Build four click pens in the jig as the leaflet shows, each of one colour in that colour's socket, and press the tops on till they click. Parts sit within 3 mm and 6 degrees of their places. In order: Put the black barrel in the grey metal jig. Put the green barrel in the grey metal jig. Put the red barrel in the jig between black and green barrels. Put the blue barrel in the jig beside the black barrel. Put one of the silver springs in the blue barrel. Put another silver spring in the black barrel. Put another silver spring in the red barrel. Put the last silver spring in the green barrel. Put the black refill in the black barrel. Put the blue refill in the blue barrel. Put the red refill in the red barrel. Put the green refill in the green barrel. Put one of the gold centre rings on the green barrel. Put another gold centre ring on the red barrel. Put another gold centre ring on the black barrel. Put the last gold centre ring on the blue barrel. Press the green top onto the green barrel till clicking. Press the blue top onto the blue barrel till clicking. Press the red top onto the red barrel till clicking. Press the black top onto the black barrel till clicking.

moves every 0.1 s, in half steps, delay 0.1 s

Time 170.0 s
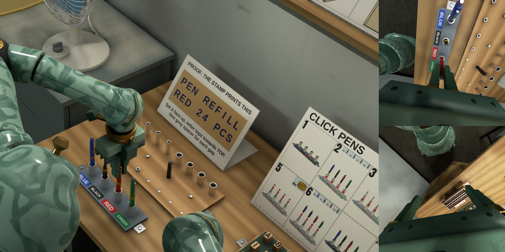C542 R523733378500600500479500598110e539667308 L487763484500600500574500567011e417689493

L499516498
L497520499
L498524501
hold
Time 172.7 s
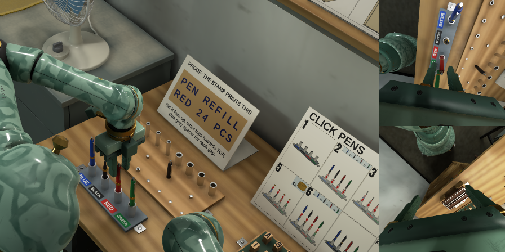C542 R523733378500600500479500598110e539667308 L486758483500600500573500568028e416689493

L530456523
L555480542
L571502553501502502500
L573514554
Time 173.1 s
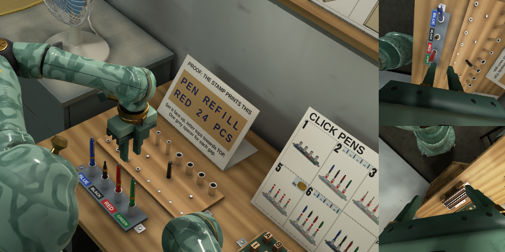C542 R523733377500600500479500598110e539667308 L493750488500600499573500568028e421691494

L573524554502500499500
L572530552
L568540550
L561548546
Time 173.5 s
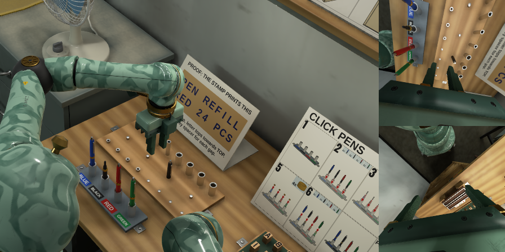C542 R523733378500600500479500598110e539667308 L510756501500600499574501568028e436704498

L544550533
L525546519
L511536509
L502526503
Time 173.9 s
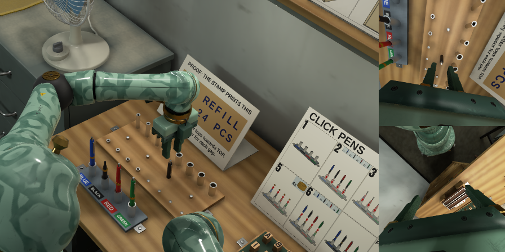C542 R523733378500600500479500598110e539667308 L518766507500600499574501568028e446714498

L500514500
hold
hold
hold
hold
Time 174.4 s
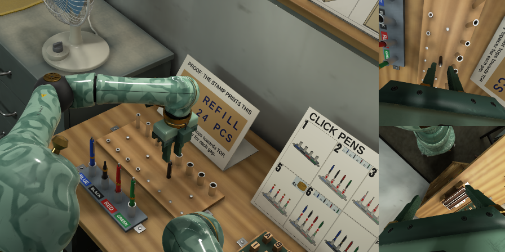C542 R523733378500600500479500598110e539667308 L518769508500600500574500568028e447715498

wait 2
L498518497
L498538494
L498550494
L499548498
